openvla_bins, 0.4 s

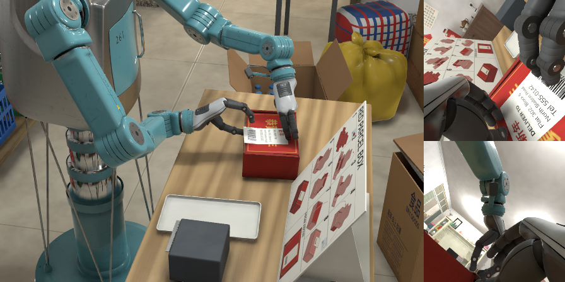R 88 -46 1733, 88 42 23, 47 -72 -51, 35, tips 16 20 125, 21 69 125, 4 69 126. L 203 -22 1717, 23 83 50, -5 -51 86, 11, tips 15 -37 122, 21 -63 124, 5 -63 124. Base. Camera 1020, 0 -83 -55

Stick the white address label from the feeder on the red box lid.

128 128 128 128 128 128 43 128 131 128 128 128 128 128 128 128 128 128 128 128 128 128 73 127 138 130 128 120 130 128 125 129 128 128 128
